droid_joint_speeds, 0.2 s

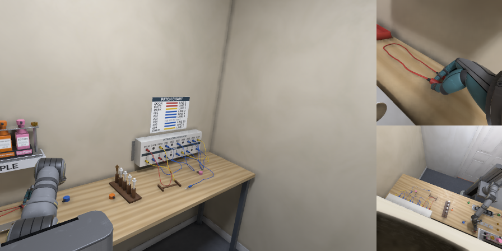R joints 20 68 5 62 -121 -43 118, 639 -25 36, -9 50 -86, 98 18 1, 2, tips 12 29 104, 14 50 106, 5 37 53. Torso joints 579. Base. Camera -518 49 777, 70 -67 -26, -66 -74 11

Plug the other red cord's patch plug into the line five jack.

[0.39, -0.63, 0.02, 0.66, 0.13, -0.33, -0.23, 1.00, -0.003, -0.017, 0.005, -0.004, 0.015, 0.005, 0.000, 0.000, 0.000, 0.000, 0.000, 0.000, 0.00]
